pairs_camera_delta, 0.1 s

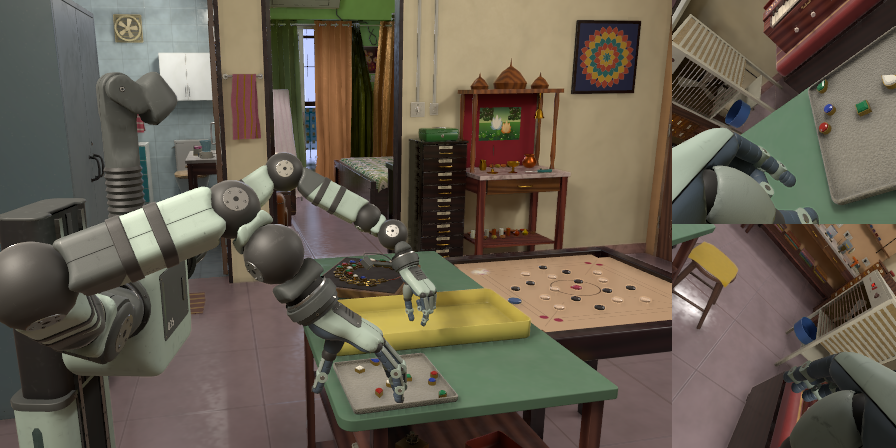R 27 203 720, 1 97 23, 100 0 -5, 81, tips 13 -10 103, 18 89 104, 3 90 105, -11 90 102. L 184 214 1298, 1 98 21, -62 -16 77, 12, tips 13 -22 105, 13 -57 106, 5 -36 62, -8 -34 55. Base. Camera 595, -1 -97 -23

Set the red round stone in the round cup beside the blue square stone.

R: position x=+0 y=+0 z=+0 | L: position x=+11 y=+18 z=-56 rotation rx=+0.3 ry=+10.3 rz=+2.0 grip=-1 thumb thumb_x=+0 thumb_y=+0 thumb_z=+0 index index_x=+0 index_y=+0 index_z=+0 middle middle_x=+0 middle_y=+0 middle_z=+0 ring ring_x=+0 ring_y=+0 ring_z=-1 | base forward=+0 left=+0 turn_left=+0.0
